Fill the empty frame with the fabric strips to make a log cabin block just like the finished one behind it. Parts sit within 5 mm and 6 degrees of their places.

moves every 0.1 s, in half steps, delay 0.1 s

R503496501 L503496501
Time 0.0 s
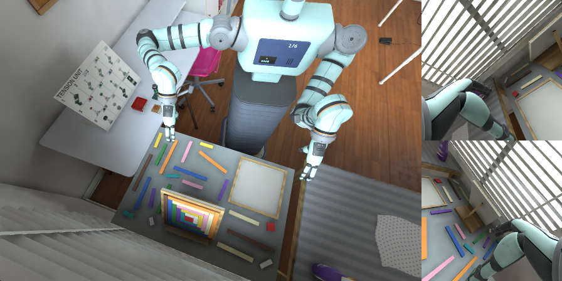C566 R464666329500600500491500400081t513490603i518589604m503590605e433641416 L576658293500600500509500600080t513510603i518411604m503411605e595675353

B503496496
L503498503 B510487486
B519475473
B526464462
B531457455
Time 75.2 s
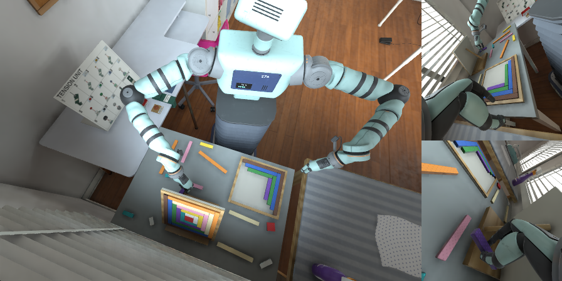C566 R477721282476595480575506435006t513525604i513550605m506537554e423662357 L605708303500600500594500533019t512483605i513439606m505463562e675655363

R620490522500552500500m500501499
R620492522503552501500
R618496522503550501500
R616500523503550501500
R616502523503550501500
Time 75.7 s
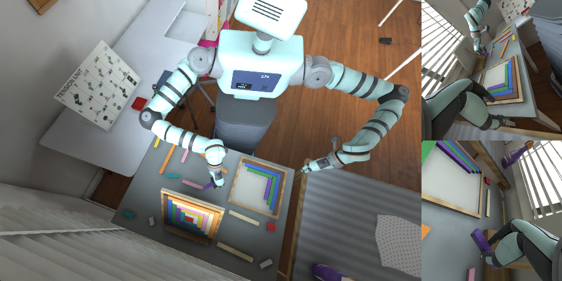C566 R510720289469595495537508407006t513525604i513550605m506538553e448673336 L606708302500600500594500533019t512483605i513439606m505463562e675655363

R616504523503548501500
R614508523503548501500
R614514523502548499500
R610518523502546499500
R594524521502540499500
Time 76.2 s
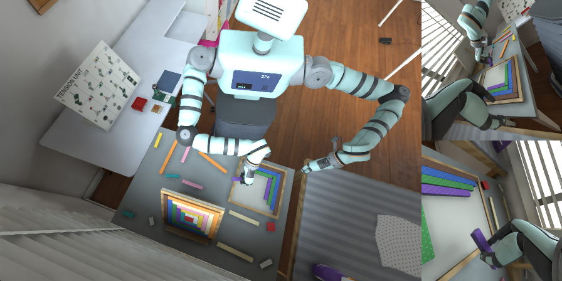C566 R542723295470594513492511401006t513525604i513550605m506538553e487675326 L606708303500600500594500533019t512483605i513439606m505463562e675655363

R577528518499534498500
R550528512499522496500
R525524507499512498500
R508514506
R501504504
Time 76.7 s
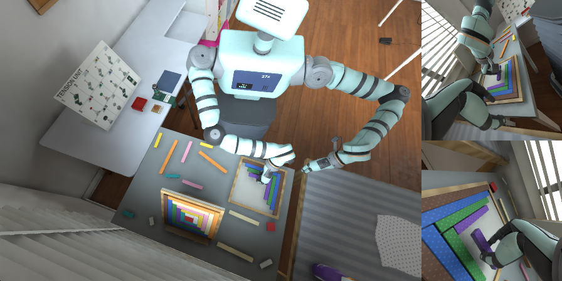C566 R558731298473594521470512406006t513525604i513550605m506538553e504677329 L606708303500600500594500533019t512483605i513439606m505463562e675655363

hold
hold
hold
R497498503
Rt501508498i501492497
R499506498498500501500t500503499i500497499
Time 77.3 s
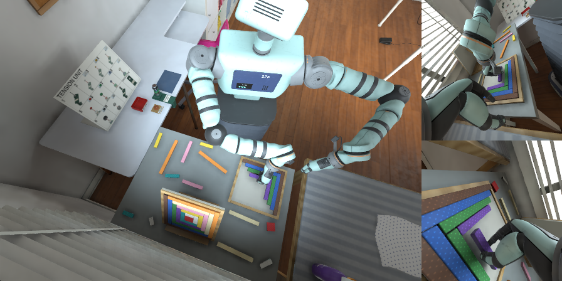C566 R558732298474594520470512405006t513525604i513550605m506538553e503677329 L606708303500600500594500533019t512483605i513439606m505463562e675655363

R501514496t500499500i500501500e513496502
R503512497498500501500t500499500i500501500e513490500
R502504499502500499500t500498500i500502500e510490499
R498496501517500495500t500498500i500502500
R496492499530500489500t500494500i500507500m500500501
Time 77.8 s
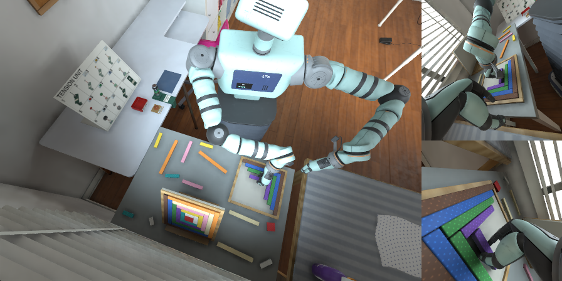C566 R558735297474594522470514406010t513523604i513553606m506538553e505676329 L606708303500600500594500533019t512483605i513439606m505463562e675655363

R499492509524500490500t500494500i500508500m500501503
R504492520t500496500m500498506
R508490525t500499500m500498506
R508490525m499499506
R503492518
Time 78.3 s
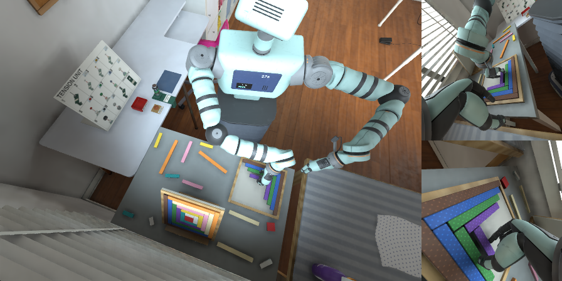C566 R560733301478591535471528408018t513518604i513561606m506536559e504675329 L606708303500600500594500533019t512483605i513439606m505463562e675655363

R500494508
R497488499m500500501
R494480494
R482466497499500498500
R466452500496498495500
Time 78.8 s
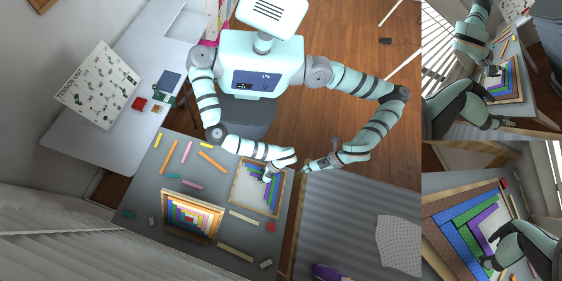C566 R559730301479591535471528409019t513518604i513561606m505536562e502673327 L606708303500600500594500533019t512483605i513439606m505463562e675655363

R434450502493498492500
R402456501490498488500
R381466501487496485500e358502502
R373476502486496483500e350518523
R369484503488496483500e350524544
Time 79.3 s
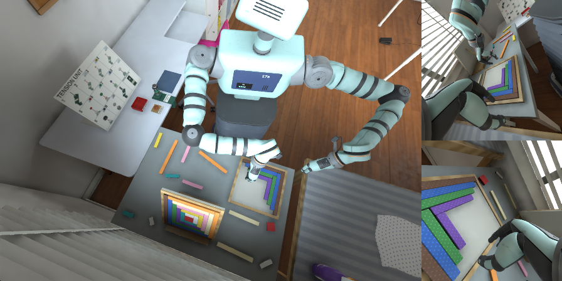C566 R537720300488596525477522405019t513518604i513561606m505536562e469671326 L605708303500600500594500533019t512483605i513439606m505463562e675655363

R369490503488494483500e354532568
R368496501486494483500e363538591
R368502501486496483500
R368506501488494481500
R368510501488494481500
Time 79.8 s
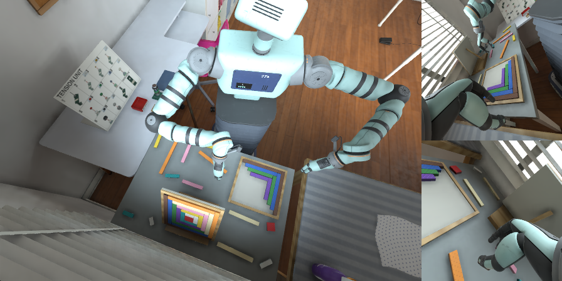C566 R502719300505599513484513402019t513518604i513561606m505536562e432677352 L606708303500600500594500533019t512483605i513439606m505463562e675655363

R368514501488494481500
R371516502488492481500
R375522501488492481500
R381530501490492480500
R396534501490494482500
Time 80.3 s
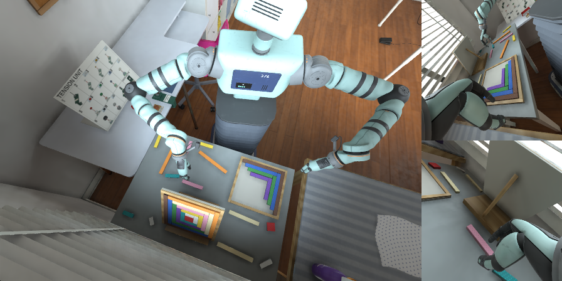C566 R467724300522597503493505400019t513518604i513561606m505536562e413667382 L605708303500600500594500533019t512483605i513439606m505463562e675655363

R416536499491494486500
R447534498493496492500
R473528500
R490518503
R499506503500500500500
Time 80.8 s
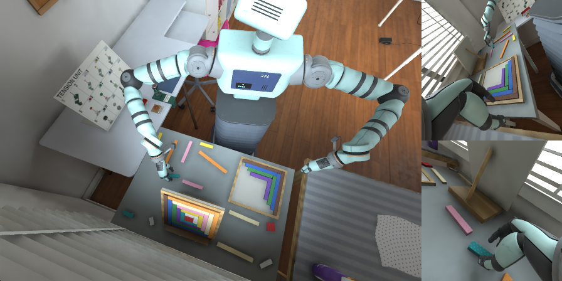C566 R451733299531595499497500400019t513518604i513561606m505536562e412667387 L605708303500600500594500533019t512483605i513439606m505463562e675655363

hold
hold
hold
R503508501t500504500i499494500
R503518503498502501500
R501514504t500504500i500494499
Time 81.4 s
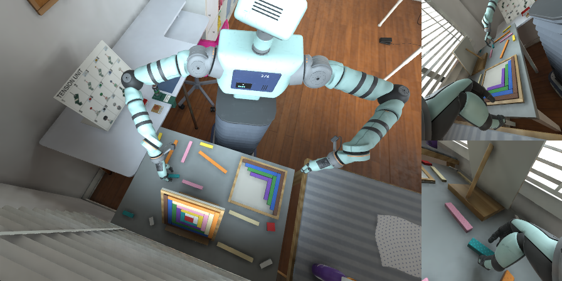C566 R451736299531595499497500400015t513519604i513559606m505536562e412669387 L605708303500600500594500533019t512483605i513439606m505463562e675655363

R501506502500502500500t500504500i501493499
Ri501494500
Rt500504500i500496500
Rt500504500i500496500
R503492501t500502499i500498499
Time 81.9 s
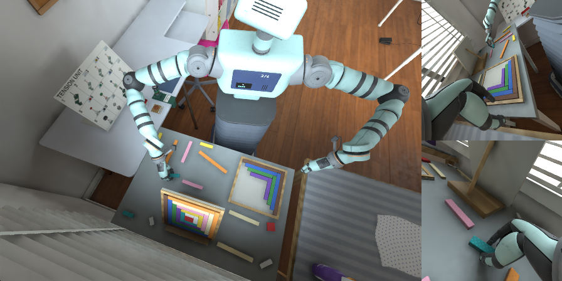C566 R451737299531595499496500400008t513523605i513552605m505536562e412670387 L605708303500600500594500533019t512483605i513439606m505463562e675655363

R513472500500496500500t500506498i501494498m500500499
R529452497498490501500t501510497i502490496m500500497
R559444494497480499500t500506499i501494498
R589444491497470499500t500505499i500495499m500500497
R612454489496462499500t500504499i500497499m500500497
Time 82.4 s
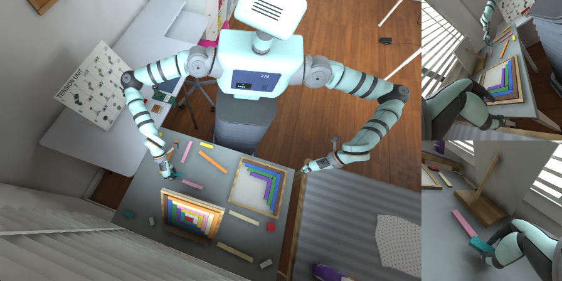C566 R461728298531595501507499400007t513524604i514550605m505537560e413667383 L605708303500600500594500533019t512483605i513439606m505463562e675655363

R622464488496458499500t501505499i501495499
R626472486497456499500t501506498i501494498m500500497
R627478486497456497500t501508498i501493498
R627484486495456497500t501509498i501492497m500500498
R627490486495456497500i501491497m500500498
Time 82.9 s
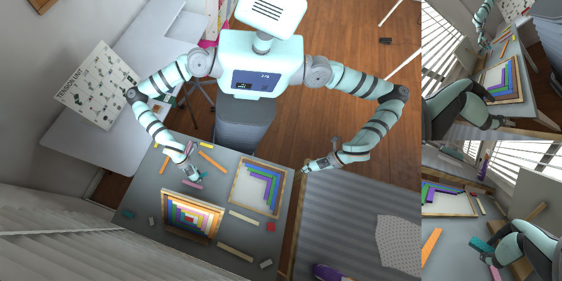C566 R494720294530595510545495411007t513524604i513550605m505537556e423675363 L605708303500600500594500533019t512483605i513439606m505463562e675655363

R627494486497456497500t501509498
R627496486497456497500m500501498
R627502486497456497500
R626506486496458495500
R626512488496458495500
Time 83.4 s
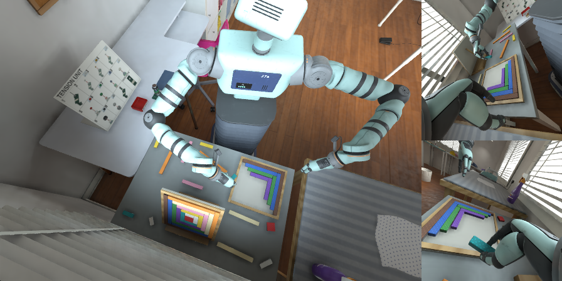C566 R530721290525595520578492438007t513524604i513550605m505538553e447682341 L606708303500600500594500533019t512483605i513439606m505463562e675655363

R622518488496458495500
R605526488497464497500
R583532491497472497500
R553532496497482497500
R525528499497492499500
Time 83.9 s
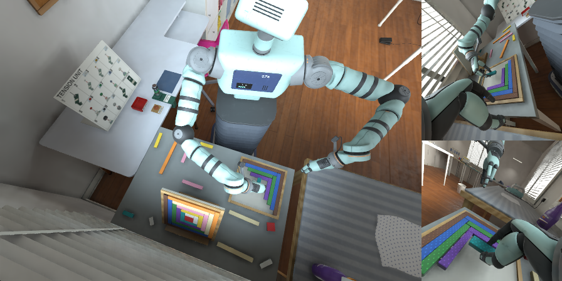C566 R558728287521594526594488468007t513524604i513550605m505538553e475686332 L606708302500600500594500533019t512483605i513439606m505463562e675655363

R506518500
R500506500t500508498i501493498
R498500501t500504499i501496499
Rt500503499i500497499m500500501
Rm500499502
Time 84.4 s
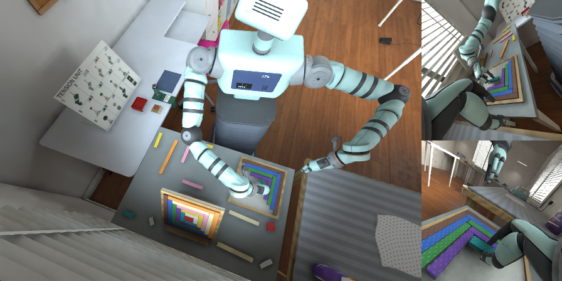C566 R561731287521594526594488470007t513524604i513550605m505538553e478687332 L606708303500600500594500533019t512483605i513439606m505463562e675655363

hold
Rm500500502
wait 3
R497496503
hold
R497498503
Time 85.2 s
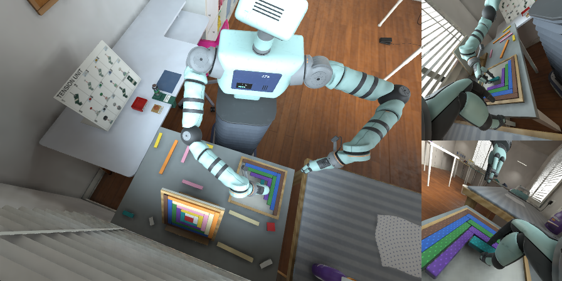C566 R560731287521595525594488469008t513524604i513551605m505537556e478687332 L606708303500600500594500533019t512483605i513439606m505463562e675655363

hold
hold
hold
R502506506499504498500t500502500i500498500
R504514507501508497500t501500500i500499500
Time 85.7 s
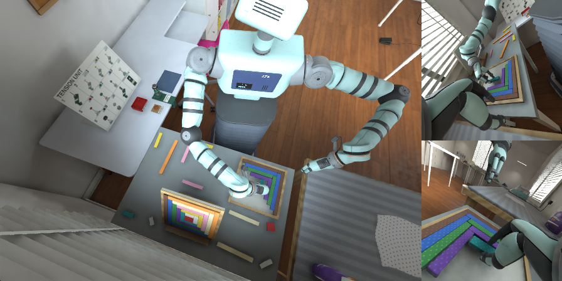C566 R560733287521594525594487468008t513524604i513551605m505537556e477688333 L606708303500600500594500533019t512483605i513439606m505463562e675655363

R502512508t500499500i500501500
R500506508499502496500t500498500i500502500
R497496505494500481500t500498500i500503500
R494490500488500468500t500497500i500503500
R504490499490500476500t500495500i500507500m500500502
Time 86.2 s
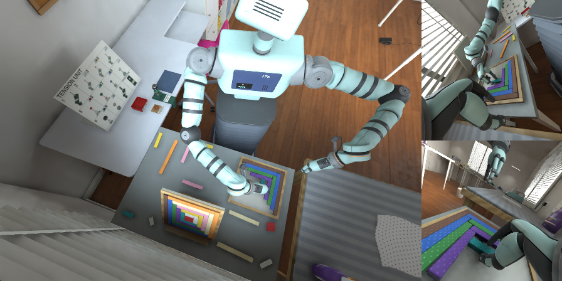C566 R561734287534592521591474467012t513521604i513554605m505537556e475694337 L606708303500600500594500533019t512483605i513439606m505463562e675655363

R518492497497500490500t500497500i500507500m500501503
R522492497t500498500m500501503
R518492499m500499504
hold
R501494502m500499503
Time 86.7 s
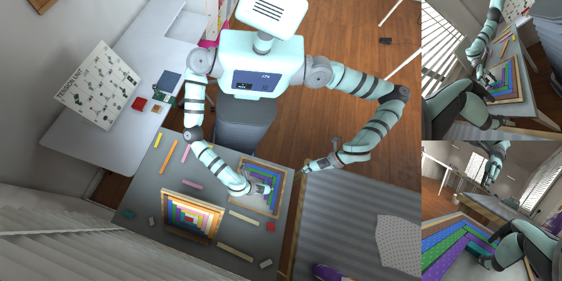C566 R566733286538590520590470467018t512518604i513561605m505537561e479694337 L606708302500600500594500533019t512483605i513439606m505463562e675655363

R492488502
R487480504500502500500
R476470505500506500500
R459460504498510501500
R428460505497518503500
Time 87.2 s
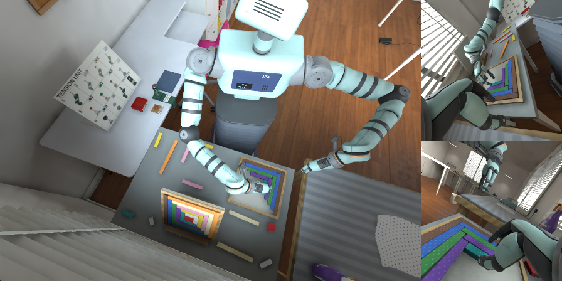C566 R561727287538591518588470463019t512518604i513561605m505537562e471693337 L606708303500600500594500533019t512483605i513439606m505463562e675655363

R397466507497524505500
R381472507497528505500
R376478505497532505500
R373484503498532507500
R373486502498532507500
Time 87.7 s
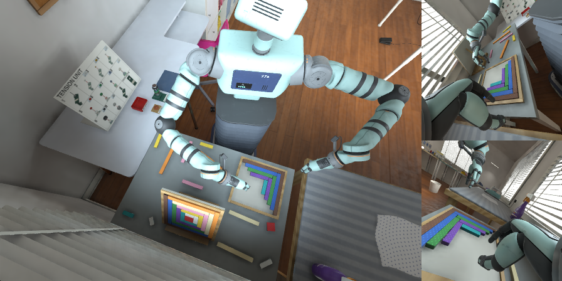C566 R529720287536593504576473441019t512518604i513561605m505537562e442688348 L605708303500600500594500533019t512483605i513439606m505463562e675655363

R375488501498534507500
R374492499498534507500
R374496497500532508500
R372496493500534508500
R374496491500534508500
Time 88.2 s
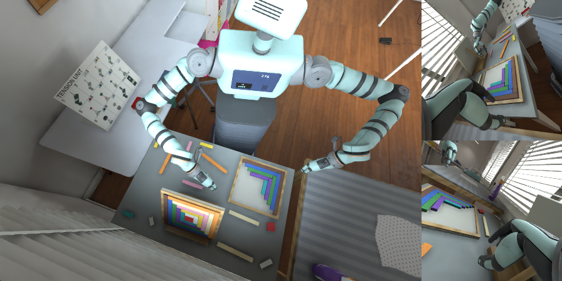C566 R494719286529595493556477420019t512518604i513561605m505537562e424680365 L605708303500600500594500533019t512483605i513439606m505463562e675655363

R376498490499534509500
R376500486500534508500
R378502483500536508500
R376504480501536510500
R377504475503536510500
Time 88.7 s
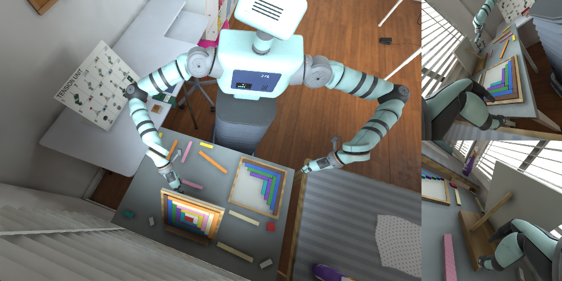C566 R460720281518597485528480406019t512518604i513561605m505537562e416672376 L605708303500600500594500533019t512483605i513439606m505463562e675655363

R380506470503536510500
R382510465503536510500
R385512458503538510500
R387514453503538510500
R392520443505536509500
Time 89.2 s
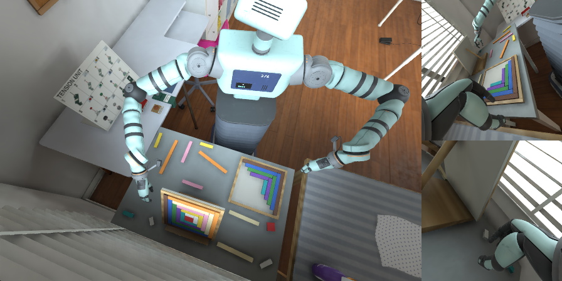C566 R427723270506599485496485401019t512518604i513561605m505537562e417672373 L605708303500600500594500533019t512483605i513439606m505463562e675655363

R401526436505536509500
R418528437504532507500
R439528444502526508500
R464526457502516506500
R482524474501510504500
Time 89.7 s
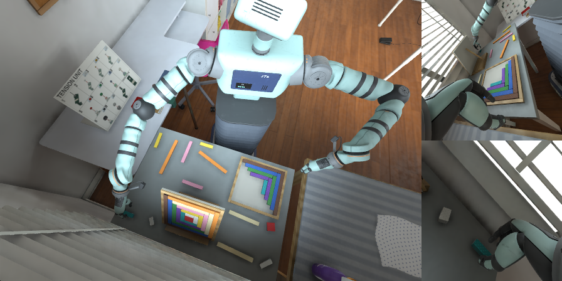C566 R406731255498599488471488405019t513518604i513561605m505537562e430676353 L605708302500600500594500533019t512483605i513439606m505463562e675655363

R494514487
R501504496
R504500501
hold
hold
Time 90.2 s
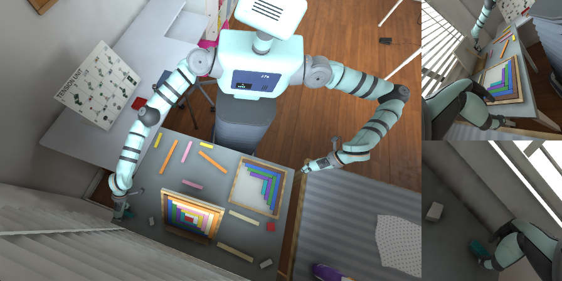C566 R405734253497599488470488405019t513518604i513561605m505537562e433676349 L605708303500600500594500533019t512483605i513439606m505463562e675655363

hold
hold
R503496503
R505496503
hold
hold
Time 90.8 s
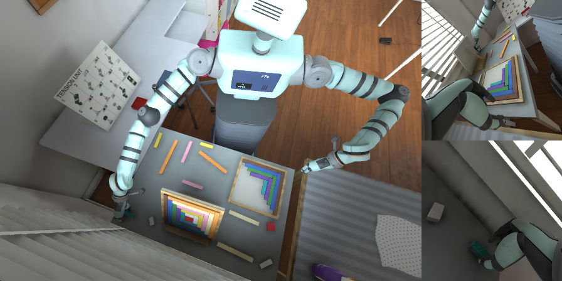C566 R405734253497599488470488405019t513518604i513561605m505537562e433677350 L605708303500600500594500533019t512483605i513439606m505463562e675655363

hold
R502508506t500504500i499495500
R502518508501500502500
R502514506t500504500i500494500
R501504504t500504500i501494500
Ri501494500
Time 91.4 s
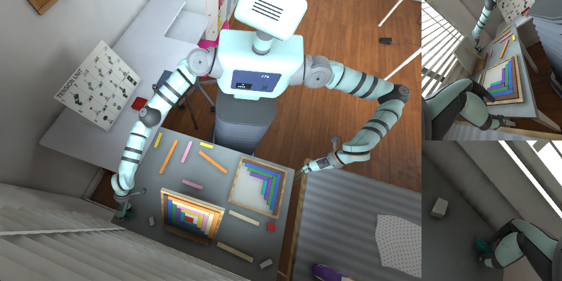C566 R406737254496599489470488405012t513522604i513556606m505537562e434678349 L605708303500600500594500533019t512483605i513439606m505463562e675655363

R501498504t500504500i500494500
R501496502i500494500
R503492503t500502500i500496499
R512476513t500506498i501493497m500500498
R525456526t501511497i502490496m500500497
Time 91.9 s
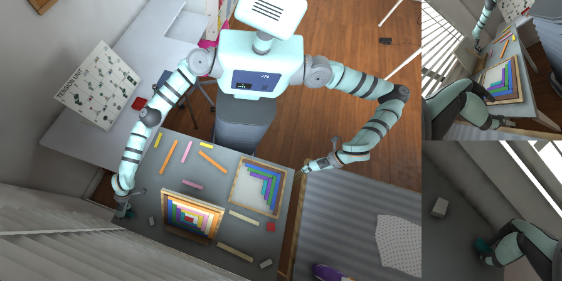C566 R406736254496599489470488405008t513523605i513550606m505537562e432677352 L605708303500600500594500533019t512483605i513439606m505463562e675655363

R547446544502500499500
R568446558503500497500t501512497i502490497m500500497
R585450566503500497500
R597456569503500497500m500500497
R602462565506500498500t501511497i501489496
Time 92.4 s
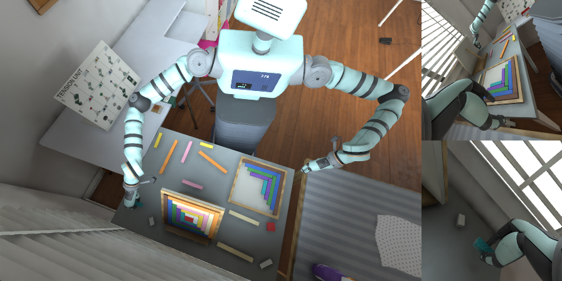C566 R423723268496599490469489405006t513525604i514550606m505537558e419672368 L605708303500600500594500533019t512483605i513439606m505463562e675655363

R607468561
R609474556505500496500m500500498
R613478553
R615480548506498498500
R618486543m500500498
